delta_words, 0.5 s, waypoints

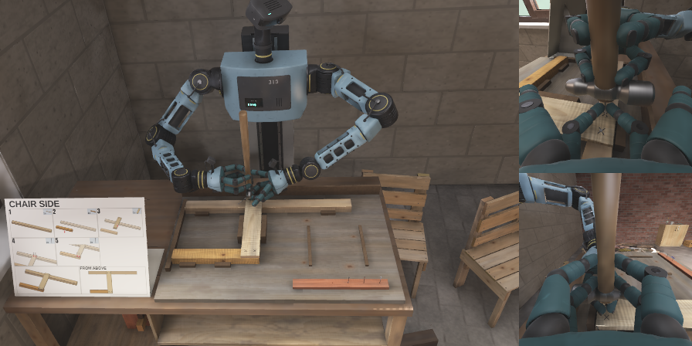R -94 923 1162, 100 0 -2, -2 -1 -100, 16, tips 19 -15 130, 19 17 131, -19 17 131, -19 -17 131. L -91 984 1162, -94 29 -15, -16 2 99, 112, tips 19 91 116, 19 -91 116, -19 -9 131, -19 8 131. Base. Camera 1083, -4 61 79, 100 6 0

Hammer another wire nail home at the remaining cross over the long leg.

R left 1 up 22 near 4 tipaway 0 close 15t500526486i498464477m498461475r498537477 L right 0t500500500i500499499m500500500r500499500 B500500500
